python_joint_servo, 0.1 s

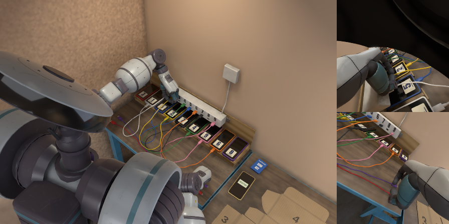R joints -11 17 -11 135 -12 -78 36, 407 -218 29, 5 -2 -100, 95 -30 5, 5, tips 24 40 133, 26 76 135, 9 54 93. L joints 66 12 -34 46 72 -96 -92, 794 102 98, -1 -2 -100, 34 94 -2, 0, tips 26 -46 132, 28 -66 135, 9 -55 87. Torso joints 553. Base. Camera -217 -361 1177, 62 29 -72, 41 -91 -1
right.servo_j([-0.199, 0.295, -0.188, 2.365, -0.209, -1.359, 0.632])
right.gripper.move(0.005)
right.move_thumb(0.024, 0.040, 0.133)
right.move_index(0.026, 0.076, 0.135)
right.move_middle(0.009, 0.054, 0.093)
left.servo_j([1.148, 0.216, -0.593, 0.802, 1.261, -1.679, -1.612])
left.gripper.move(0.000)
left.move_thumb(0.026, -0.046, 0.132)
left.move_index(0.028, -0.066, 0.135)
left.move_middle(0.009, -0.055, 0.087)
torso.move(0.553)
base.move(0.000, 0.000, 0.000)

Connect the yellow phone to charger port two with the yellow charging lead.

right.servo_j([-0.196, 0.296, -0.186, 2.360, -0.204, -1.359, 0.631])
right.move_thumb(0.025, 0.040, 0.133)
left.servo_j([1.182, 0.190, -0.603, 0.729, 1.257, -1.677, -1.654])
left.move_thumb(0.024, -0.049, 0.131)
left.move_index(0.028, -0.063, 0.133)
